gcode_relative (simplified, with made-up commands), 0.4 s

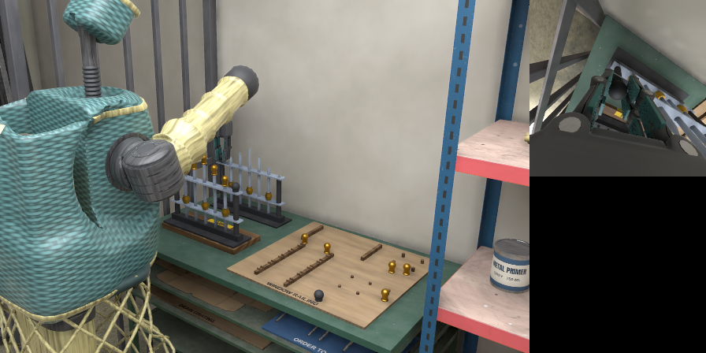R 801 334 219, 0 0 -100, 33 -95 0, 26. Base. Camera -709 -1331 915, 69 65 -33, 69 -73 0

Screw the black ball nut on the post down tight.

G91 G1 X0.3 Y-0.4 Z-0.2 A0.1 B-0.1 C-47.4 S17.2
